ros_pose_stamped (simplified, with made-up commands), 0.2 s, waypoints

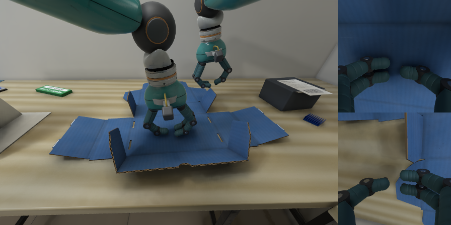R 640 -152 859, 3 -22 -98, -7 97 -22, 14, tips 0 -16 130, 12 15 130, -12 15 131. L 453 -7 803, 2 -14 -99, -4 99 -14, 13, tips 0 16 128, 12 -15 130, -12 -15 130. Base. Head 0 34. Camera 195 0 1046, 83 0 -56, 0 -100 0
right_pose: {position: {x: 0.6397, y: -0.1522, z: 0.8590}, orientation: {x: -0.037, y: 0.993, z: -0.110, w: 0.009}}
right_gripper: {position: 0.0141}
right_thumb: {thumb_x: 0.0000, thumb_y: -0.0161, thumb_z: 0.1296}
right_index: {index_x: 0.0115, index_y: 0.0153, index_z: 0.1304}
right_middle: {middle_x: -0.0115, middle_y: 0.0151, middle_z: 0.1307}
left_pose: {position: {x: 0.4528, y: -0.0069, z: 0.8025}, orientation: {x: -0.022, y: 0.997, z: -0.069, w: 0.007}}
left_gripper: {position: 0.0135}
left_thumb: {thumb_x: 0.0000, thumb_y: 0.0160, thumb_z: 0.1278}
left_index: {index_x: 0.0115, index_y: -0.0146, index_z: 0.1304}
left_middle: {middle_x: -0.0115, middle_y: -0.0146, middle_z: 0.1303}
base: {forward: 0.0000, left: 0.0000, turn_left: 0.000}
head: {pan: 0.001, tilt: 0.601}

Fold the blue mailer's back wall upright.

right_pose: {position: {x: 0.6335, y: -0.1582, z: 0.8582}, orientation: {x: -0.030, y: 0.993, z: -0.110, w: 0.009}}
right_gripper: {position: 0.0146}
right_thumb: {thumb_x: 0.0000, thumb_y: -0.0162, thumb_z: 0.1296}
right_index: {index_x: 0.0115, index_y: 0.0151, index_z: 0.1312}
right_middle: {middle_x: -0.0115, middle_y: 0.0148, middle_z: 0.1306}
left_pose: {position: {x: 0.4430, y: -0.0054, z: 0.7875}, orientation: {x: -0.016, y: 0.997, z: -0.074, w: -0.002}}
left_gripper: {position: 0.0274}
left_thumb: {thumb_x: 0.0000, thumb_y: 0.0292, thumb_z: 0.1369}
left_index: {index_x: 0.0115, index_y: -0.0149, index_z: 0.1306}
left_middle: {middle_x: -0.0115, middle_y: -0.0149, middle_z: 0.1305}
base: {forward: 0.0033, left: -0.0032, turn_left: 0.011}
head: {pan: 0.004, tilt: 0.601}
